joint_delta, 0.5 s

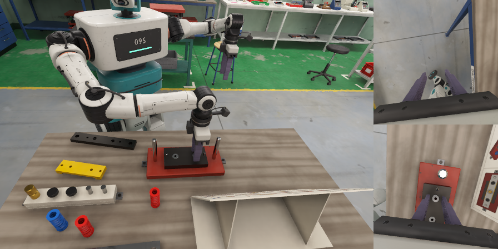R joints 80 8 -84 72 -100 91 9, 506 -4 59, 0 0 -100, 81 -58 0, 39. L joints 129 102 -109 131 -83 110 -95, 270 420 177, 0 0 -100, 81 -59 0, 60. Torso joints 392. Base. Camera 826 -398 643, -53 54 -66, 67 74 7

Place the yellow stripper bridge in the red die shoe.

R515504509510512517505499 B500500500
